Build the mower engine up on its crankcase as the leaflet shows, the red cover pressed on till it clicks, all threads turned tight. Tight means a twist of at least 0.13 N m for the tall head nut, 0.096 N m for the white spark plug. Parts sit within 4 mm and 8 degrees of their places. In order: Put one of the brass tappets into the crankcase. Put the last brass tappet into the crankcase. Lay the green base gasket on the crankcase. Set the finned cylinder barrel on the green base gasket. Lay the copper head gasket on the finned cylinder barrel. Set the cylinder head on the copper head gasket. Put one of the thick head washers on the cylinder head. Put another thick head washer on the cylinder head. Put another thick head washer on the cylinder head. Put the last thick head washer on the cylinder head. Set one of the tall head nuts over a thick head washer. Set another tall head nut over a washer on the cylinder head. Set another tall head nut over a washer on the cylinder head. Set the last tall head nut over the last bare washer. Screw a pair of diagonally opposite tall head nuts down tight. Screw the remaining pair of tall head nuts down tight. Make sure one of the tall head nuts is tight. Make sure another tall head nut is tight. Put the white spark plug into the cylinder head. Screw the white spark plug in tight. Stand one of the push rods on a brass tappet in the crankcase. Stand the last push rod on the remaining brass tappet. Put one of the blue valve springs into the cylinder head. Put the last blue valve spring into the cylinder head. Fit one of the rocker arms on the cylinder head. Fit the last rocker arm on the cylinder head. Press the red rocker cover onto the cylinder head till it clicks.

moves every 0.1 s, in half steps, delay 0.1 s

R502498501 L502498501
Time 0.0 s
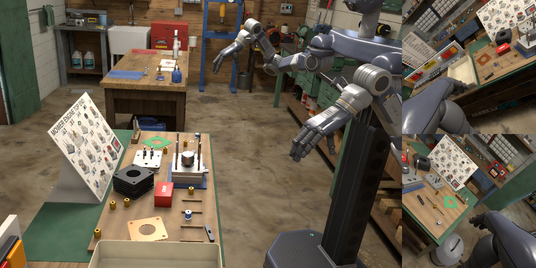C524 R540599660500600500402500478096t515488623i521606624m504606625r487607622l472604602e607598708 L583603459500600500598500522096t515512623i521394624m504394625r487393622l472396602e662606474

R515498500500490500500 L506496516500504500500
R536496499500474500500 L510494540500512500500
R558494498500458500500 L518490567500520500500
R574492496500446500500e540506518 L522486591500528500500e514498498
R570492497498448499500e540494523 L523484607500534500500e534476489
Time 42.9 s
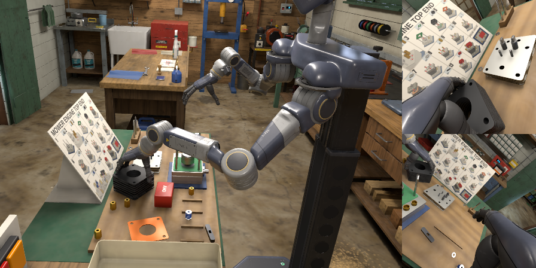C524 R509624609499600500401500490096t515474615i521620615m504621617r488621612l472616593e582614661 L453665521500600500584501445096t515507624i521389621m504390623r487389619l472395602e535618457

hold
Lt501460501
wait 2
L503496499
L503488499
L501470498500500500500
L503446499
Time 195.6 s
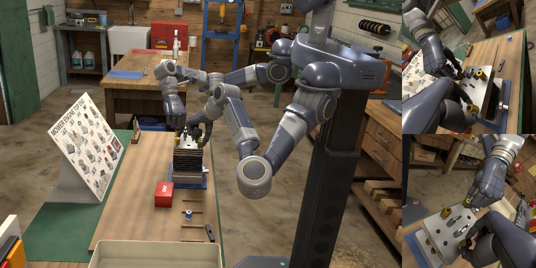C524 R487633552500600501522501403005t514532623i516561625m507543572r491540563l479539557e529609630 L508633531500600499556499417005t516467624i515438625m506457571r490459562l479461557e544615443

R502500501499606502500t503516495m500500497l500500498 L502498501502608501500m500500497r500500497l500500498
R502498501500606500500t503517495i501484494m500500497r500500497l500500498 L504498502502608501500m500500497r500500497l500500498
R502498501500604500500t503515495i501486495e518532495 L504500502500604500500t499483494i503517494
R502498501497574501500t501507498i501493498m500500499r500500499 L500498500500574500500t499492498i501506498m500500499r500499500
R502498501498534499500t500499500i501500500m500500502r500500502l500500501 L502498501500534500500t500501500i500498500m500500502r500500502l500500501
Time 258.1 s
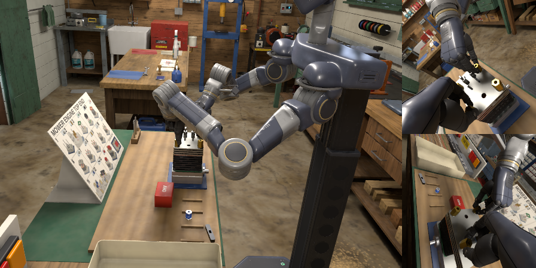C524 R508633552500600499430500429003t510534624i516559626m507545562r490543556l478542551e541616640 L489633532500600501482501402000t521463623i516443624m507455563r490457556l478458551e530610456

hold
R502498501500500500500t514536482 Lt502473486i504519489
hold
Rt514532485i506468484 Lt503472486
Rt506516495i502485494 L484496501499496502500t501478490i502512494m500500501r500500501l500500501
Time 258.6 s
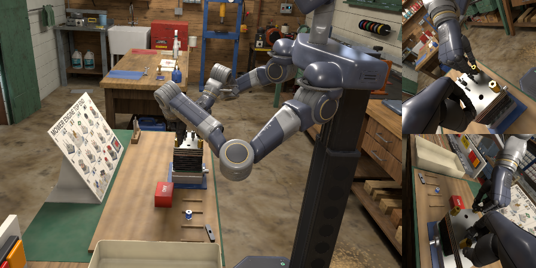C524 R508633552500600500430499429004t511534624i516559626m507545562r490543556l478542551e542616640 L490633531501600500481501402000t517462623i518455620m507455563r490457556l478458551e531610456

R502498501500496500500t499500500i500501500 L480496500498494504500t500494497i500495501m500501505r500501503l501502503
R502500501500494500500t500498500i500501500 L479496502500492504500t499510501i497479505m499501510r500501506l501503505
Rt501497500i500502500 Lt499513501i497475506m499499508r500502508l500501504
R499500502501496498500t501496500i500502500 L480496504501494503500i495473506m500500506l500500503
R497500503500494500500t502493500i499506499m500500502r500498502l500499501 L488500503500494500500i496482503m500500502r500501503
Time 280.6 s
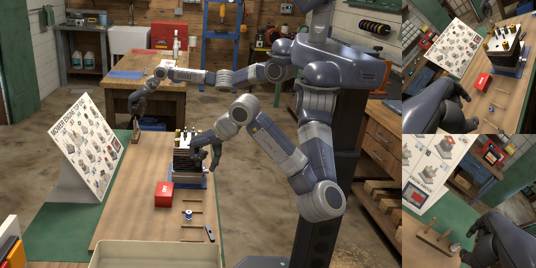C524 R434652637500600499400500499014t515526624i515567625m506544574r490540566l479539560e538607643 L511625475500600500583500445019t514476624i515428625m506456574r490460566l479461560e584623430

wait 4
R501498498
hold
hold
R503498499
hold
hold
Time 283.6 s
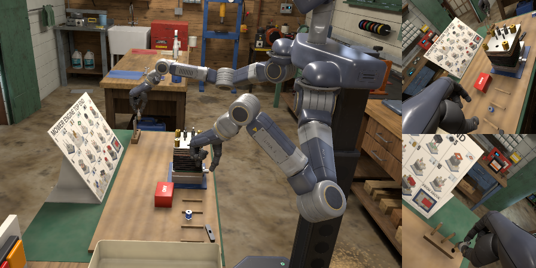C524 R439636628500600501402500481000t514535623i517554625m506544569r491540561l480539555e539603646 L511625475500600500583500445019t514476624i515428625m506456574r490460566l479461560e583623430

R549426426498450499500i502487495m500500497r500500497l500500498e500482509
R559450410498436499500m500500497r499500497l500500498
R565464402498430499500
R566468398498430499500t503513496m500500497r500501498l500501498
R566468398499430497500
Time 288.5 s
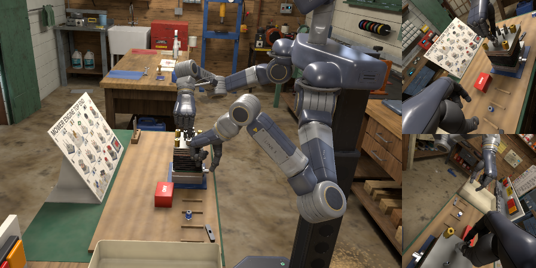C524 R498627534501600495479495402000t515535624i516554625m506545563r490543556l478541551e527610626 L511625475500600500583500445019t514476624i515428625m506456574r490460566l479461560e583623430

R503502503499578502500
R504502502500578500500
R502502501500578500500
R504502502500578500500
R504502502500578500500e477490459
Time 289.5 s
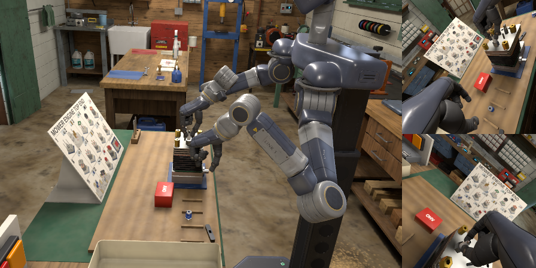C524 R497627535495600497400495502000t515535624i516555625m506545563r490543556l478541551e521609607 L511625475500600500583500445019t514476624i515428625m506456574r490460566l479461560e583623430

R504502502502550501500t503507498i501493498e469434466
R503502503503528499500t500501500i500499500e478446486
Rt500499500i500501500
R503502503500502500500t501497500i500502500
Rt501497500i500503500
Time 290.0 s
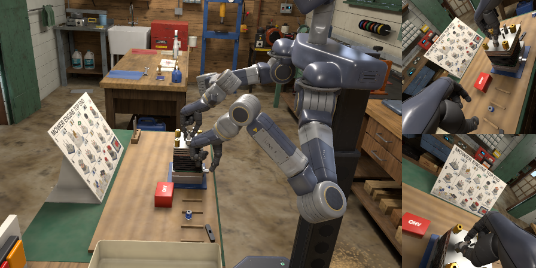C524 R498627535494600499404495526003t514533624i516557626m506545562r490543556l478541551e516600602 L511625475500600500583500445019t514476624i515428625m506456574r490460566l479461560e583623430

hold
Rt500499500i499504500m500500502r500499501l500499501
R502498501500496496500t500501500r500500503l501498503e498490505
R502496501502488492500t500500501i499503500m500499507r500499504l500498505e496480514
R501494503502466490500m500497506r500498507
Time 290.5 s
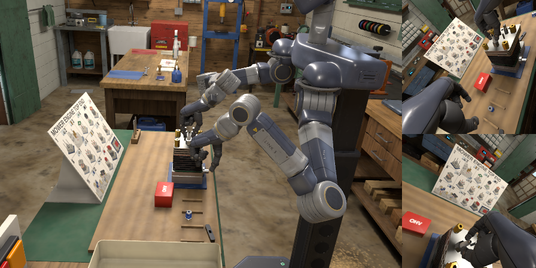C524 R498627535497600500402497522006t515532624i515561626m507545566r490542559l479539554e516598604 L511625475500600500583500445019t514476624i515428625m506456574r490460566l479461560e583623430

R503496503501426494500m500499506l500500502
R503498503501398498500m500500505r500499505l501500502e524502601
R503498503500390500500r500500502
R503498503498392499500l500500502
R504498502496398500500l500500502e533514561
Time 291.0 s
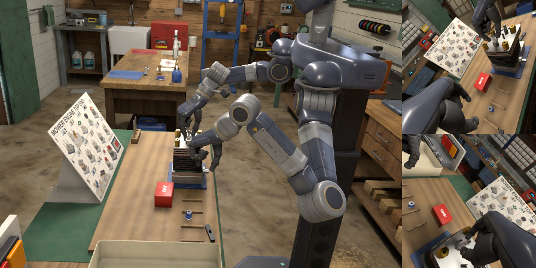C524 R498627535501600502421502438006t515531625i515562626m507543574r490540566l479539558e523599626 L511625475500600500583500445019t514476624i515428625m506456574r490460566l479461560e583623430

R502498501497404501500
R500498500498406499500r500500501
R500498500498404499500
R502498501498402499500
R502498501498396499500
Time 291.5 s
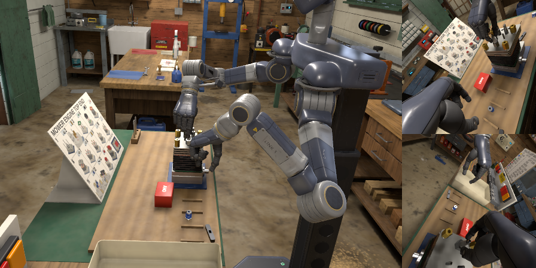C524 R498627535500600501501501400006t515531625i515562626m507543574r490540566l479539559e524601627 L511625475500600500583500445019t514476624i515428625m506456574r490460566l479461560e583623430

R502498501498392499500t500502500i500497500e465480431
R502500501500388500500t501507498i501494498r500500499
R502498501499408502500t500504500i500497500
R503498499498456499500t500503499i500496499
R504498502500512500500t500507498i501491498m500500498r500500498l500500499e502498510
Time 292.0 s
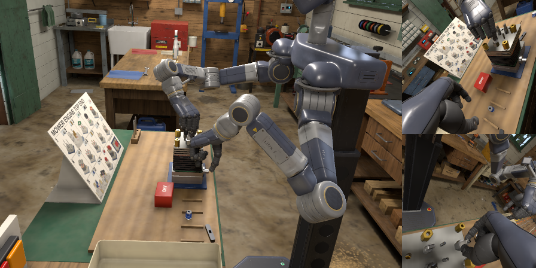C524 R498627534501600500573499432000t515535624i516558625m507543574r490540565l479539559e516596610 L511626474500600500583500445019t514476624i515428625m506456574r490460566l479461560e583623430

R504500506502566501500t501513495i502487495m500500497r500500497l501500497
R504500506502600501500t501514495i502487495m500500497r500500497
R503498503499610502500t503514495i502486495m500500497r500500497l501501497e535520578
R503498503499606502500m500500497r500500497
R503500503499600502500t506513496m500500497r500500497l500500498
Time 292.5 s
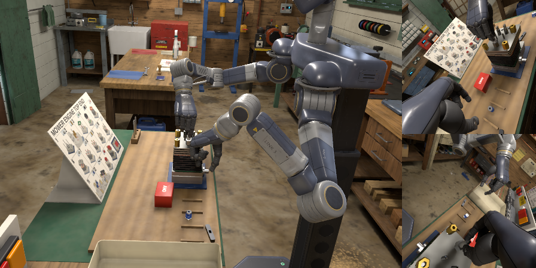C524 R498627535500600501500501400000t512537623i516557625m507544569r490540561l479540555e524600627 L511625475500600500583500445019t514476624i515428625m506456574r490460566l479461560e584623431

R501500503499596502500m500500497r500500497l500500498e513504524
R501500503500594500500
R504500502500594500500m500500497r500501498l500501498
R504500502499598502500
R504500502499604502500
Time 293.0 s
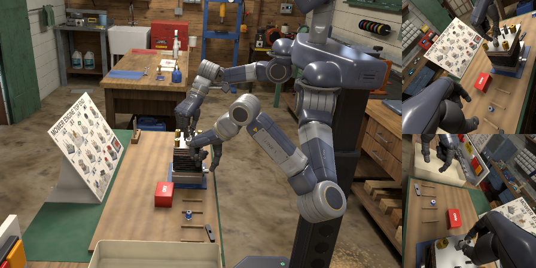C524 R498627535501600500421501438000t513537624i516556625m507544565r490541558l479540552e523599627 L511625475500600500583500445019t514476624i515428625m506456574r490460566l479461560e583623430

R504500502502610501500m500501498r499501499l500501499
R502500501502614501500e464484391
R502500501501606503500t504510497i502491496r500501499e470462398
R504498502501566503500t501503499i500498499m500499501r501500500e482462439
R502498501501512503500t500499500i500501500l500499501
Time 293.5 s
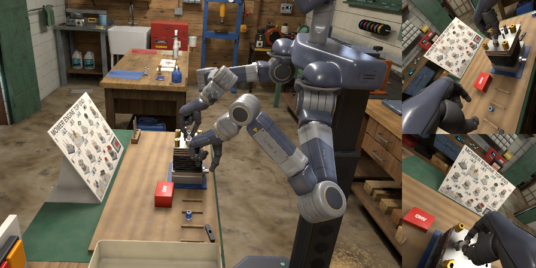C524 R498627535500600500403500524000t513537624i516557625m507545563r490542557l478541551e515593605 L511625474500600500583500445019t514476624i515428625m506456574r490460566l479461560e583623430

R501500503500450500500t500498500i499502500r500499501e506486549
R503500503500406500500t501497500i499503500
R503498503500392500500i500503500e531502606
R503498503500392500500
R502498501497398501500m500500502r500500502l501500501
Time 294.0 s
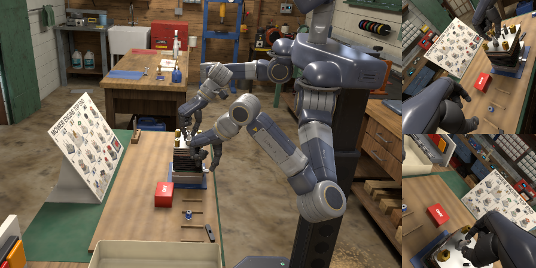C524 R498627535501600501414501449004t513533624i516561625m507544564r490541558l478540552e521593625 L511625475500600500583500445019t514476624i515428625m506456574r490460566l479461560e583623431

R502496501497406501500t501499500i499501500m500500504r500500504l501499504
R500496500497408501500
R500498500498410499500i500501500m500498504l500500502
R502498501498410499500m499498504r500500502l500500502e496510489
R502498501498404499500
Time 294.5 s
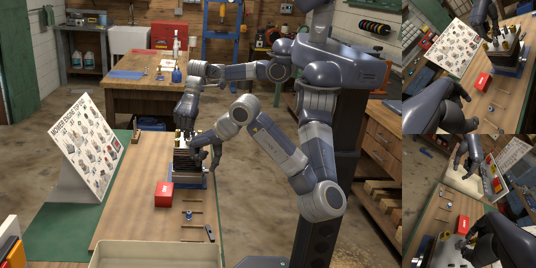C524 R498627535500600501494501400005t514532624i516562625m506542571r490541562l479540557e524597631 L511625475500600500583500445019t514476624i515428625m506456574r490460566l479461560e583623430

R499498502498398499500m500500502r500500502l500500502
R502500501500392500500t501503501i500496501m500502503r500500503l500500502e467490428
R504500500500386500500i500496500
R503498499498412499500t500504501i500495500
R502498501498460499500t501503499i501495499
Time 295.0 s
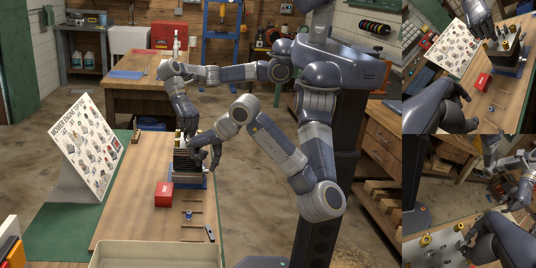C524 R498627535501600500572499430001t515535625i516559626m506543574r490541566l478539559e516594612 L511625475500600500583500445019t514476624i515428625m506456574r490460566l479461560e583623430

R503498503501518503500t501508497i502491497m500500498r500500499l501500499e503498517
R502500505501572503500t501513495i502486495m500500497r500500497l501500497
R502500505500602500500t501515495i502486495m500500497e532518583
R502498505500608500500i502486494m500500497r499500497l500500498
R503498503500604500500t504513495m500500497r499500497l500500498
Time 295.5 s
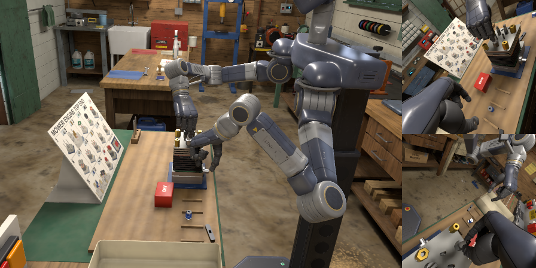C524 R498627535500600501518501402000t513537624i516557625m506544570r490541562l479540556e522597626 L511625475500600500583500445019t514476624i515428625m506456574r490460566l479461560e584623430

R503500503499598502500m500500497l500500498
R503498503499594502500t506513496m500500497r500501497l501501498
R503498503499592502500
R504498502499590502500m500500497r500501497l500501498
R504498502500592500500
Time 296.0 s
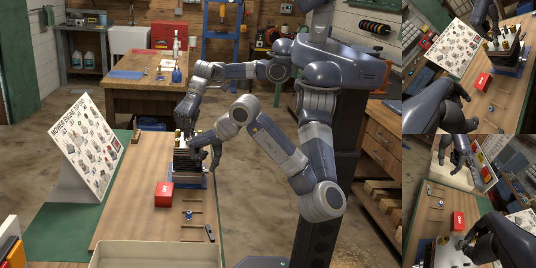C524 R498627535500600500435500424000t513537624i516557625m506544566r490541559l479541553e524593631 L511625475500600500583500445019t514476624i515428625m506456574r490460566l479461560e583623430

R504498502500598500500m500500497r500501498l500500498
R502498501501604503500
R502498501501610503500
R504498500501610503500t504511496i502489496m500501499r500501499l500501500e468472393
R503498499501576503500t502504499i501496499m500501500e479456426
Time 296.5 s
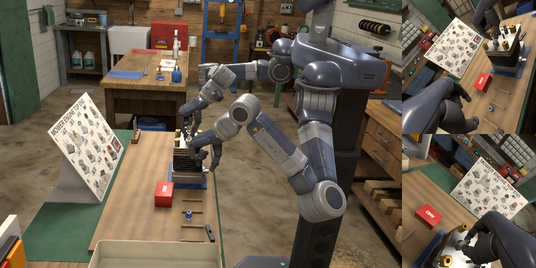C524 R498627535501600500401501512000t514537624i516556625m507544563r490542556l478541551e515589609 L511625475500600500583500445019t514476624i515428625m506456574r490460566l479461560e583623430

R502498501501532503500t500499500i500501500m500500501r500499500l500500501
Rt501498500i500502500r500499501l500499500e498486490
Rt501497500i499503500
hold
R502498501l501500501
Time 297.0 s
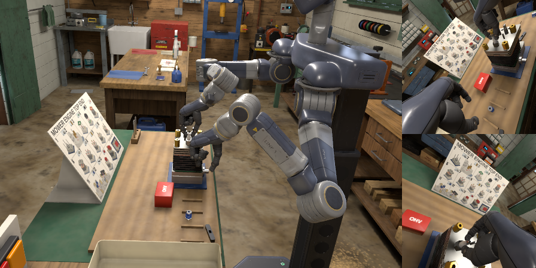C524 R498627535500600500403500526004t514533624i516560625m507544564r490542557l478541551e514585605 L511625475500600500583500445019t514476624i515428625m506456574r490460566l479461560e583623430

Rt501499500i500502500m500499505r500500503l501498502
Rt501499500m500500504r500499504l501499505
R501498503500478500500t501499500m500500503l500499504e503488523
R501500503501430498500m500500502r500498504e512480576
R503500503499398497500l500500502
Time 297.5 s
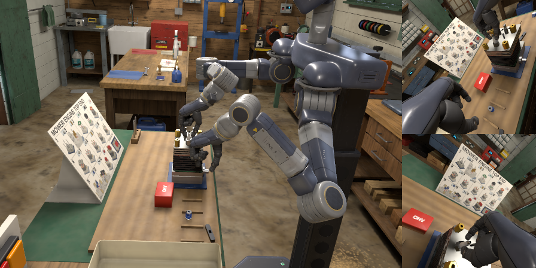C524 R498627535501600501400501491006t515532624i516562625m507544569r490540563l478539556e515583612 L511626474500600500583500445019t514476624i515428625m506456574r490460566l479461560e583623430

R505500504498394499500t500499500i499501500m500500502r500500502e534510604
R503498503497398501500m500500502r500500502l501500502
R504498502497404501500m500500502e536518571
R503496499497410501500m499500502r500500502l500500502
R500496500498414499500m499500502l500500501
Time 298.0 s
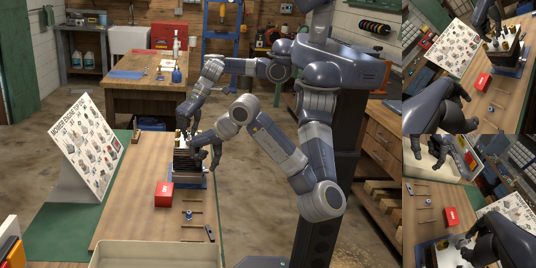C524 R498627535500600501440501420007t515531624i515563625m507543572r490539565l479539559e523586633 L511625475500600500583500445019t514476624i515428625m506456574r490460566l479461560e583623430

R502498501498414499500m500500502
R501498503498412499500m500500502r500501500
R502500501498408499500i500499500
R502500501498402499500e476514447
R502500501500396500500t500504500i500496500
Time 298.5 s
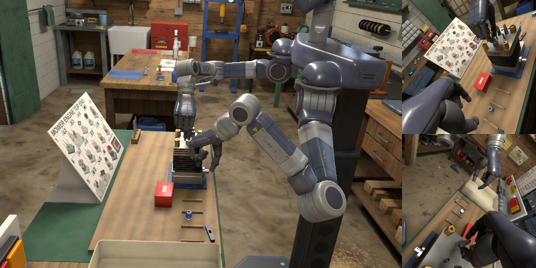C524 R498627535500600500531500405006t515531624i515562625m506543574r490540566l479539559e522593627 L511625475500600500583500445019t514476624i515428625m506456574r490460566l479461560e583623430

R502498501500390500500i500496500
R503498499500408500500t500504500i500495500e473484420
R503498499499454502500t501500500i500499500
R503498503499510502500t501504499i501495498m500500499r500500499
R502500505502566501500t501510497i502489496m500500497r500500497l500500498e519510559
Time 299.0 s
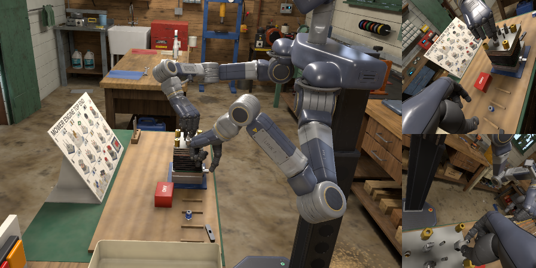C524 R498627534500600500570500429001t515535624i516558625m506543574r490540566l479539559e516591614 L511626474500600500583500445019t514476624i515428625m506456574r490460566l479461560e583623430

R502500505502600501500t501515495i502486495l501500497
R502500505500606500500m500500497r500500497e533502581
R503498503498602499500t504513496i503486495m500500497r500500497l501501497
R503498503499596502500m500500497
R504500502499590502500t505512496m500500497r499500497l500500498
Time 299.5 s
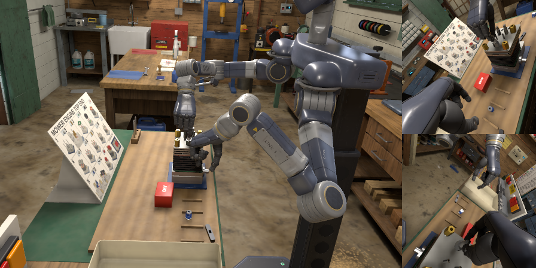C524 R498627535500600501476501403000t513538623i518557625m506544569r491540561l479540555e524590633 L511625475500600500583500445019t514476624i515428625m506456574r490460566l479461560e583623430

R504500502500588500500m500500497r499500497l500500498e501478507
R504500502500586500500
R504500502499586502500t506512496m500500497r500501498l500501498
R504500502501592503500
R504500502502598501500e463476426
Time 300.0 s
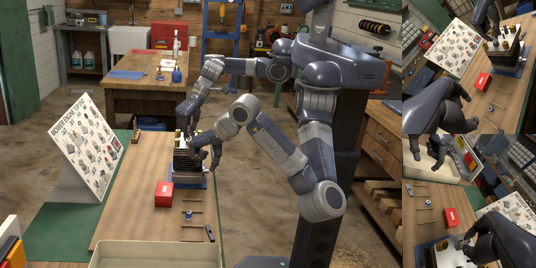C524 R498627535501600500416501446000t513537623i518556625m506544565r490541557l479541552e521585628 L511625475500600500583500445019t514476624i515428625m506456574r490460566l479461560e583623431

R503500499502604501500t506512496m500501498r500501499l500501499
R503500499502612501500e465482385
R503498499501594503500t504507498i500493497m500500499e476466403
R503498499501550503500t500501500i500499500m500499501r500499501l500499501e490464449
R502500501501494503500t500499500i500502500
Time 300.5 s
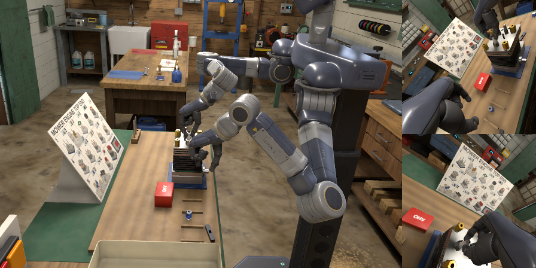C524 R498627535500600500403500524000t512536624i518557625m506544563r490541557l478541552e514577606 L511625475500600500583500445019t514476624i515428625m506456574r490460566l479461560e583623430

R501500503500434500500t501498500i500503500e514486566
R503500503500400500500t501498500i500503500
R503498503500394500500e533510605
R503496503498398499500t501499500m500500502r500500501l501500501
R502498501497408501500t501498500i499501500m500500506r500500504l501498503e533514572
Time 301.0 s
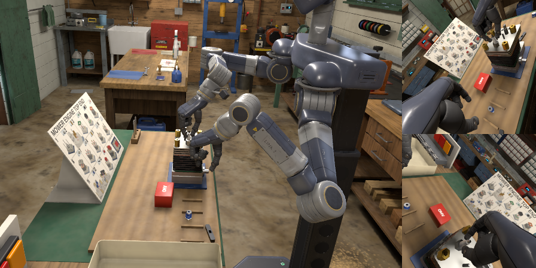C524 R498627535501600501416501445003t513534624i518560625m506544564r490541558l478541553e520578628 L511625475500600500583500445019t514476624i515428625m506456574r490460566l479461560e584623431

R502498501497416501500t501498500i498502500m500500506r500499504
R500498500498418499500m500500503r500498503l501498503
R500498500498418499500t501499500m500500502r500500502l500500502
R502498501497420501500m500500502r500500502l500500502
R502498501497416501500m500500502r500500502
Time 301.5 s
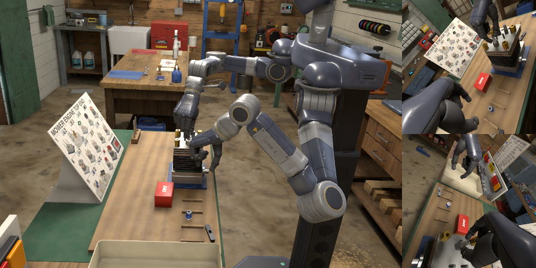C524 R498627535500600500479500402006t515532624i516562625m506543571r490540563l479538557e524585634 L511625475500600500583500445019t514476624i515428625m506456574r490460566l479461560e583623430

R502498501500408500500m500500502r500500502l500500502e481560445
R502500501500400500500t500503500i500496500m500500503r500501502l500501502
R502502501500390500500
R502500501500392500500t500503500i500495500
R504498500500434500500t500503501i500499500
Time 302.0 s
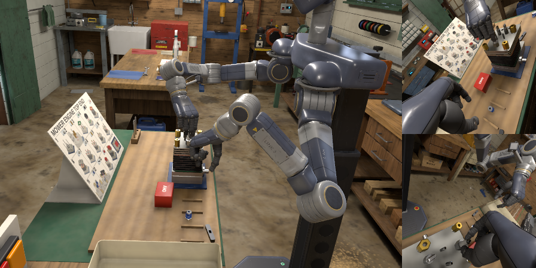C524 R498627534501600499572499431001t515534624i516558626m506543574r490540566l478539559e517593614 L511625475500600500583500445019t514476624i515428625m506456574r490460566l479461560e583623430

R504498502502488501500t500499500i500499499
R502498505501546503500t501504498i501494498m500500499e511502543
R502500505501590503500t501510496i502489496m500500497r500500497l501500497
R502500505500606500500t501513496i502487496
R503498503500604500500t502512496i502485495m500500497r500500497e531498571
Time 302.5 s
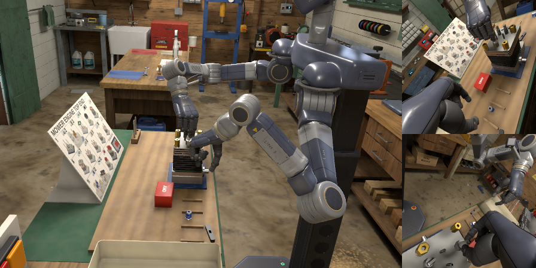C524 R498627535500600501519501402000t513537623i516557625m506543572r490540563l479539557e521594625 L511625475500600500583500445019t514476624i515428625m506456574r490460566l479461560e583623430

R501498503500598500500t504512496m500500497r500500497l501500498
R501500503499592502500m500500497l500500498
R503500503499588502500m500500497r500500497l500500498
R503500503499588502500t505512496m500500497r500500497l500500498e497484501
R503500503499588502500
